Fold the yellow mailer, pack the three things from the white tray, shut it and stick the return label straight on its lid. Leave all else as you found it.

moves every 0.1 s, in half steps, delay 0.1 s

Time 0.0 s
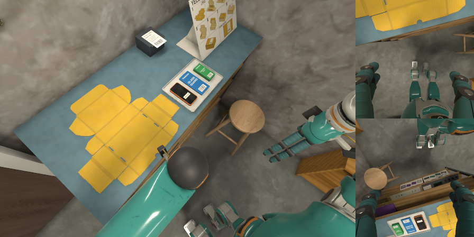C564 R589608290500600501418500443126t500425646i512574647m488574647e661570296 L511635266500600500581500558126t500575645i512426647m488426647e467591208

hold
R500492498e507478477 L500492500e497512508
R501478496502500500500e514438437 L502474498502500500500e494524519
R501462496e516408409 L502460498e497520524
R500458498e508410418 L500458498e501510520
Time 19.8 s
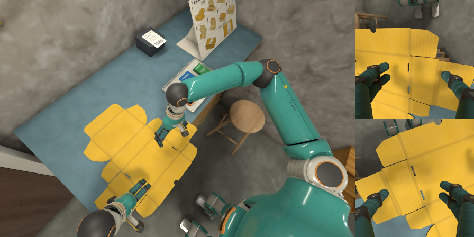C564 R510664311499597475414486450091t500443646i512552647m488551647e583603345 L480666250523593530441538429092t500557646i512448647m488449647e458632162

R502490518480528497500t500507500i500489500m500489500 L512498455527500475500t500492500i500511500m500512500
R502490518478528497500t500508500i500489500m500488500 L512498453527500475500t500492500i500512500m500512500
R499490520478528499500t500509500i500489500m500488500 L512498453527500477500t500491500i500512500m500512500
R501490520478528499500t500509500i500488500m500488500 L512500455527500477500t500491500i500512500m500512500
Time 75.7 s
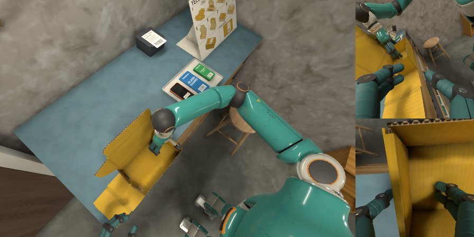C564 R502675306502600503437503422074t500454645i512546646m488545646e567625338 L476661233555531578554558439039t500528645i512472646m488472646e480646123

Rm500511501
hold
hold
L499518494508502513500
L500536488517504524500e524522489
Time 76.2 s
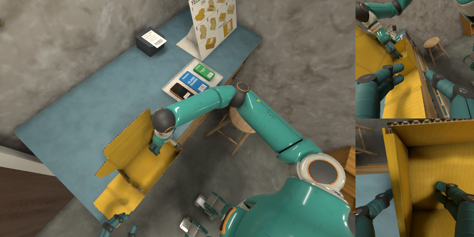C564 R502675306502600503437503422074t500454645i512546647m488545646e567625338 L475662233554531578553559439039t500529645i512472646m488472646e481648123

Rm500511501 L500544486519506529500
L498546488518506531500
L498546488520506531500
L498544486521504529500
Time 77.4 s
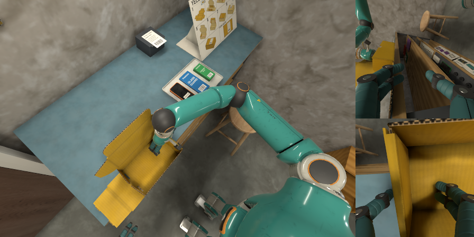C564 R502675306502600503437503422075t500454645i512546647m488545646e567625338 L475690224544528586492596473040t500529645i512472646m488472646e502670122

L456520533508502515500
L450496544503502504500
Ri500502501 L466474532
Rm500511501 L486456512
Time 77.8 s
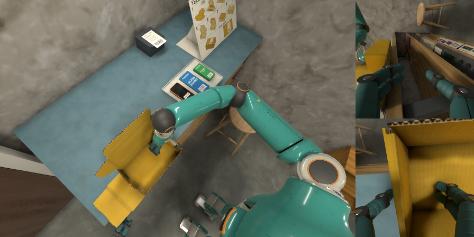C564 R502675306502600503437503422076t500454645i512547646m488547646e567625338 L467692231543526586483596479040t500529645i512472646m488472646e495673130

L496444499
Rm500509501 L498440498
L499442504498506498500
Ri500500501 L503448510497516496500e460472511
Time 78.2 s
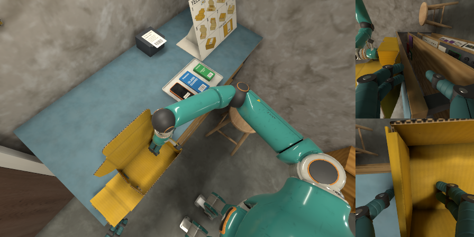C564 R502675306502600503437503422076t500454645i512547647m488547647e567625338 L466680231543527586483596479039t500529645i512472646m488473646e492668128

Rm500508500 L506456517495526495500e448472530
L506460519495532493500e442476545
L503464523495530493500m500498500
Rm500507500 L498468528495526493500
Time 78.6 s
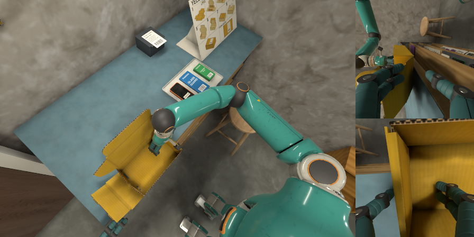C564 R502675306502600502437503422076t500454645i512546647m488547647e567625338 L468670235561527575482596479039t500529645i512472646m488473646e480663137

L485472538497516496500m500497501
Ri500499500m500507501 L474476549
L469478555
Rm500506501 L473480555
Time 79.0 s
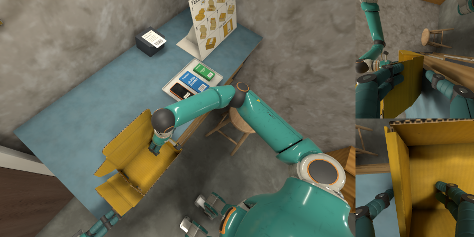C564 R502675306502600502437503422076t500454645i512546647m488547647e567625338 L465664243568527568483596479040t500529645i512472646m488472647e472660150

L489478551502494502500
L508474547502490502500
L524476547502486502500
L531480544504486502500e505502495
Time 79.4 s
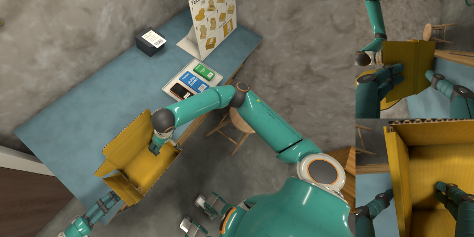C564 R502675305502600503437503422075t500454645i512546647m488547647e567625338 L464658254565527571483596479040t500529645i512472646m488472647e470660155

Rm500506500 L521490527502490502500e503500492
hold
Rm500505501 L500502502m500499500
Rm500505501
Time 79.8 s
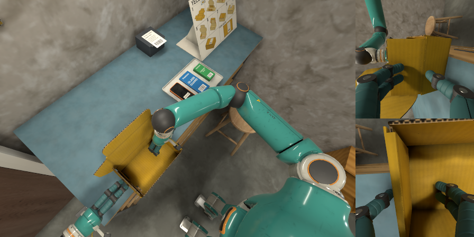C564 R502675305502600502437503422075t500454645i512546646m488546646e567625338 L468656259560527575483596479040t500529645i512472646m488471647e471660154

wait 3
Rm500504501
L500502502
hold
Lm500500499
hold
L501506506504500499500t500504500i500496500m500496499
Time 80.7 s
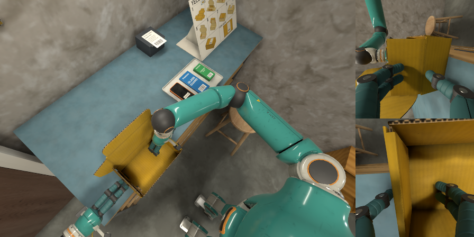C564 R502675305502600502437503422075t500454645i512546646m488546646e567625338 L468656259560527575483596479040t500529645i512472646m488471646e471660154

Ri500499500m500503501 L508510515509500493500m500496500
Ri500499501 L512512518507500493500t500504500i500494500
Rm500503502 L510510515500500500500
L508506513489500509500
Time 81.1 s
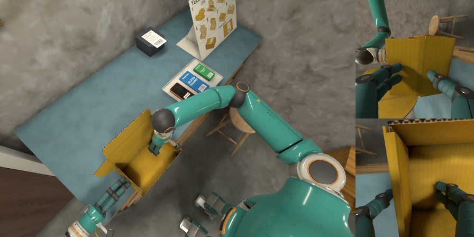C564 R502675305502600502437503422075t500454645i512545646m488546646e567625338 L470658262561522576486598483048t500533645i512468646m488468646e472664156

L506502513480500518500
L507502511473500521500t500498500i500501500m500501500
L505504509471500521500t500494499i500504500m500504500
L505506509471500521500t500489498i500508499m500508499
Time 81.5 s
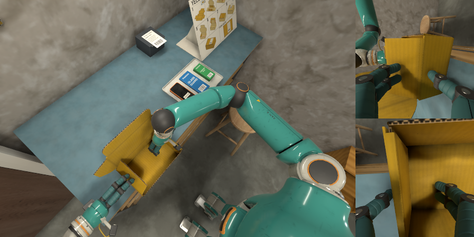C564 R502674305502600503437503422074t500454645i512545647m488546647e567625338 L472659264557541571474591469049t500532645i512466646m488467646e467655158

L503506508473500523500t500483495i500514497m500514497
Rm500503501 L503506506473500523500t500484495i500514497m500515497
L501506506471498521500t500491498i500510499m500510499
L501504506471498521500t500497500
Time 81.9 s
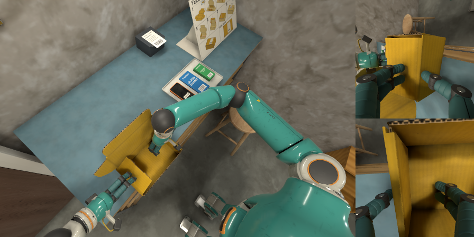C564 R502674305502600503437503422074t500454645i512545647m488546647e567625338 L472660265549563561460578451022t500517641i512478644m488478644e461646162

L503504508473500521500t500502502i500500501m500501501
Ri500501500 L501506506473500521500t500503502i500500501m500501501
Rm500503500 L501508506473500521500t500502502i500500501m500501501e485460538
L501508506473500521500
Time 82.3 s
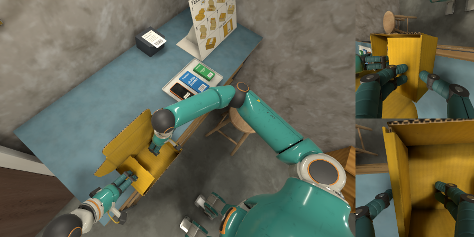C564 R502675305502600503437503422075t500454645i512545647m488546647e567625338 L473661265537581546450559437022t500518643i512479645m488479645e458637170

L499508506473500521500i500501500m500502500
L499510504471500521500t500499500
L499510504471500521500
L501514506473500521500i500501500
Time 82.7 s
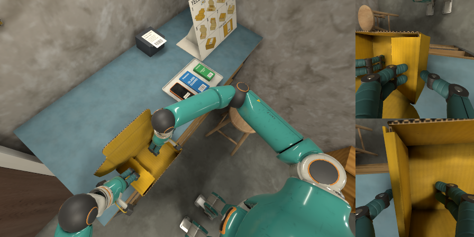C564 R502675305502600502437503422075t500454645i512546646m488546646e567625338 L473662266524593528442537427022t500518644i512479645m488479646e456631180

Rm500502501 L503524508477500519500
L503534508480500516500
L503538506482500512500t500503501i500499501m500500501
L503536506480500514500t500505501i500498501m500498501
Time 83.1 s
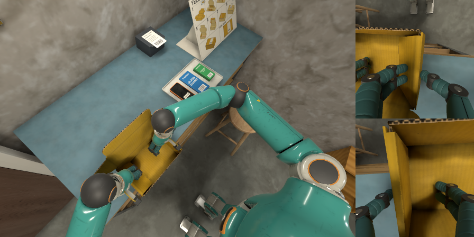C564 R502675305502600502437503422075t500454645i512546646m488546646e567625338 L474667267511599513439517423022t500518644i512479645m488479645e457629189

L503530506476500517500t500505501i500498501m500498501e506488547
L500520502480500516500t500493499i500505499m500505499e503478537
Rm500501502 L496510498t500483494i500513496m500513496e498478512
R504518501505500493500 L495504493t500476490i500519494m500519494e497482496
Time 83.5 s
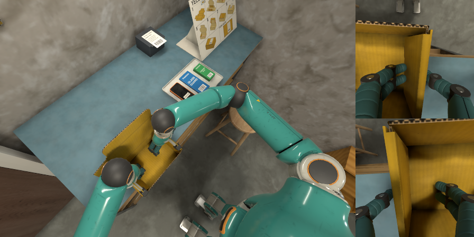C564 R502675305502600502437503422075t500454645i512546646m488546646e567625338 L474672267500600499438499422024t500519644i512479646m488479646e458626196

L493502493i500517494e496484487
L493500493t500481491i500518493m500519493e497488492
Li500518494
Rm500500501 Lt500483492i500517494m500518494
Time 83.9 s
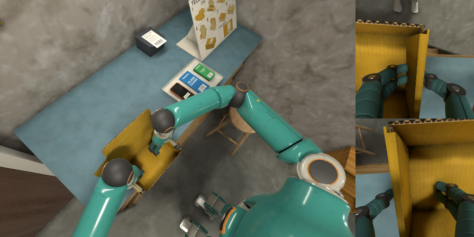C564 R502675305502600503437503422075t500454645i512546647m488547647e567625338 L473672266500600499438499422012t500512643i512484645m488483645e457624194

hold
Lt500485493i500511497m500511497
L500498502
Lt500484492i500511496m500512496
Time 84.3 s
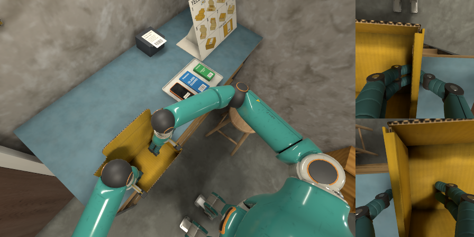C564 R502675305502600503437504422075t500454645i512545647m488546647e567625338 L473672266500600499438499422004t500510642i512489644m488489644e457624194

Rm500500501 Lt500483492i500512495
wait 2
R504520502 Lt500482491i500513495m500513495
R504506502 Lt500484492i500511496m500512495
R504480502e490478497 Lt500486493i500510496m500510496
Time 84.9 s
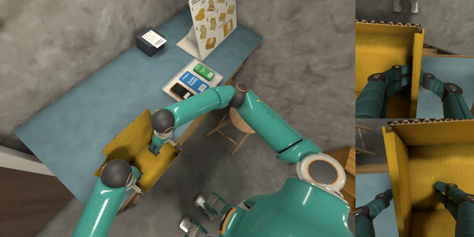C564 R502674305503600503437504422075t500454645i512546647m488547647e567625338 L473672266500600499438499422004t500510643i512489645m488489645e457624194

R502452500m500499501e490450499 Lt500487494i500509497
R500434500m500499500e492442499 Lt500488495i500508497m500509497
R500434498m500499499e496444498 Lt500489495m500508497
R500436498e500442498 Li500508497
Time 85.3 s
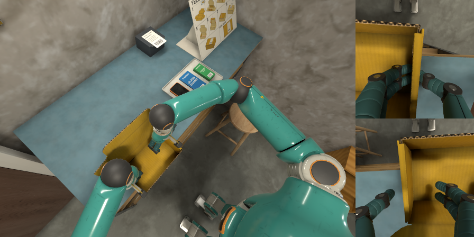C564 R502662306505600504437506422075t500454645i512546647m488545647e565614337 L473672266500600499438499422005t500510644i512489645m488488645e457623194

R499448496494506499500t500504500i500495500m500496499e500458498
R495470489482516500500m500496500e504490502 Lt500490495i500507497m500508497
R492482485474522501500e505506505
R490488483472526500500t500504500m500497500
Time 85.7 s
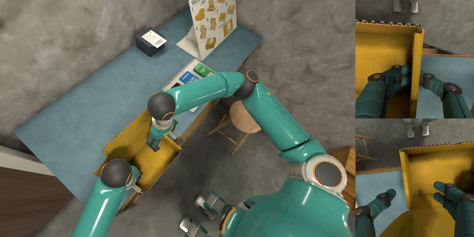C564 R501654303504600493430498429068t500457645i512542647m488542647e566609338 L473672266500600499438499422005t500510644i512489645m488488645e457624194

R490488481472526500500t500501500i500500499m500499500
R490490481472526500500i500499500 Lt500489495
R490492481472526500500
R490494481472526500500
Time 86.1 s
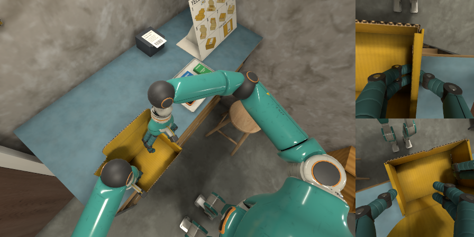C564 R499651298500596471417484446066t500458645i512541647m488541647e568612339 L473672266500600499438499422005t500510644i512488645m488488645e457624194

R488494480472526500500
R488496480472526500500
R488498480472526500500
R488500480472524500500
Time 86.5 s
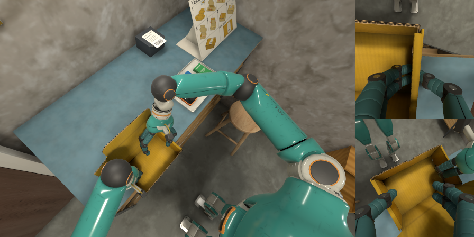C564 R496650293492588452409475468065t500458645i512541647m488541647e571617341 L473672266500600499438499422005t500510644i512488645m488488645e457624194

R486500480472526500500
R486500480472526500500
R486504480472526500500
R486504480471526502500e525528507
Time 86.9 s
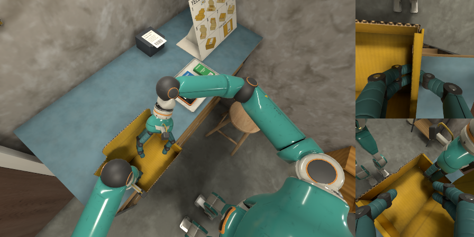C564 R493650288481576438405470493065t500458645i512541647m488541647e575624342 L473672266500600499438499422005t500510644i512488645m488488645e457624194

R486504480472526500500
R486502480472526500500
R487506478472526500500
R486506480471526502500
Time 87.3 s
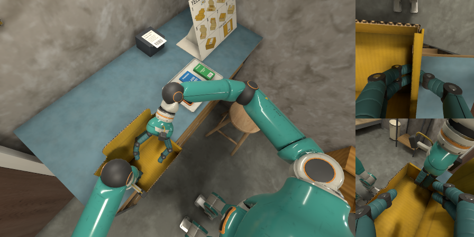C564 R490650284467561428406471518065t500458645i512541647m488541647e580630343 L473672266500600499438499422005t500510644i512488645m488488645e457623194

R486506480471526502500
R486506480472526500500
R486506480472524500500
R486508480472524500500
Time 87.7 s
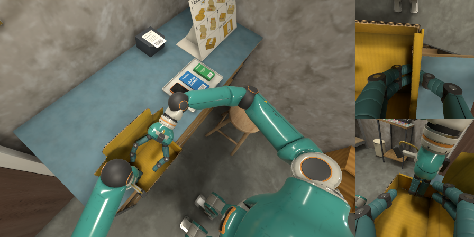C564 R486651279452545425412476541065t500458645i512541647m488541647e585639343 L473672266500600499438499422005t500510644i512488645m488488645e457623194

R484508480472526500500
R485508478472526500500
R483510474480520501500e507520495
R476512467490510501500e483508492
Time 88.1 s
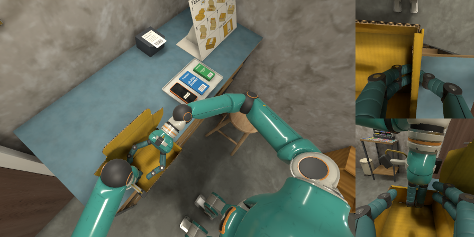C564 R482653274439530427421485560065t500458645i512541647m488541647e588645342 L473672266500600499438499422005t500510644i512488645m488488645e457623194

R471512462
R469514462
R476518471
R490522487
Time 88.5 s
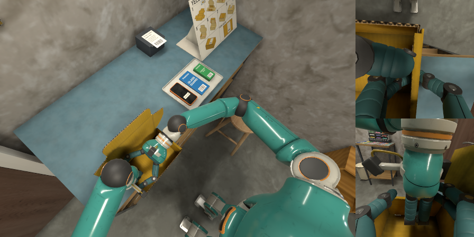C564 R476656266438529427422486561065t500458645i512541647m488541647e581647338 L473672266500600499438499422005t500510644i512488645m488488645e457623194

R498526498
R502526502 L500502500
R500522502
R500526500 L500504500
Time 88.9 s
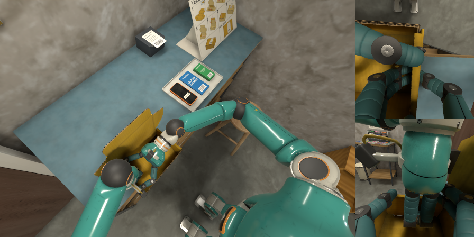C564 R476659266438528427422486561065t500458645i512541647m488541647e581650337 L473672266500600499438499422005t500510644i512488645m488488645e457623194

R500532502
R500536502
R500538502 L500506502
Rt500499501
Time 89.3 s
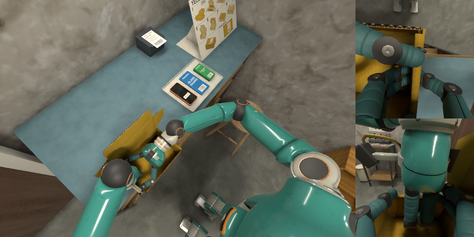C564 R476659266437527427422487562065t500459645i512541647m488542646e581651336 L473672266500600499438499422005t500510643i512488645m488488645e457624194

Rt500498501
hold
hold
R501514504 L500502500
R507492511t500497501
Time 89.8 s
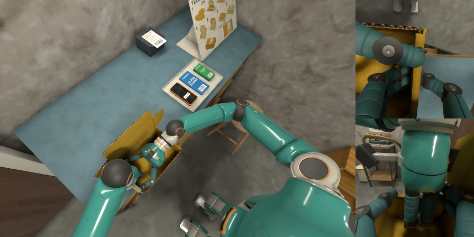C564 R476659266438527427422488562065t500459645i512541647m488542646e581651337 L473672266500600499438499422005t500510643i512488645m488488645e457624194

R519476527m500498500e521470523
R536464547m500499500
R549466561t500501500
R554476569504498501500t500501499 L498502500
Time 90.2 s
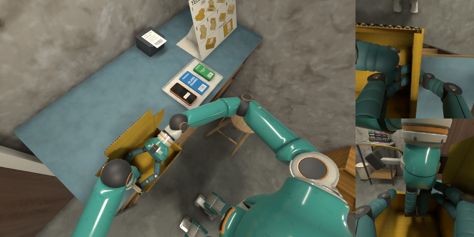C564 R482654273438529428422487561067t500456646i512541647m488541647e590646342 L473672266500600499438499422005t500510643i512488645m488488645e457624194

R546484566512488502500 L491502507
R537486561522480501500 L482502516
R531486558526476501500 L470502528
R529486558526474499500t500496500i500505500m500505500e498460512 L461502535
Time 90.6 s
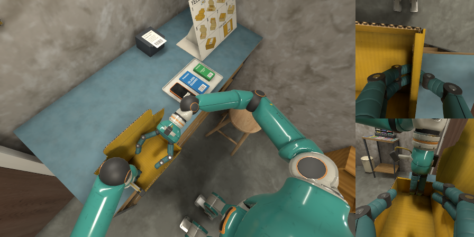C564 R491650288445538426417479552066t500457645i512541647m488541647e596641345 L470672268500600499438499422005t500510643i512488645m488488645e458623197

R531490558526474499500t500495500i500506500m500506500e496458512 L457502539
R531490558528474502500 L457502539
R529494558528474500500 L466502530
R527494560528474500500 L477502521t500493497i500506498m500507497
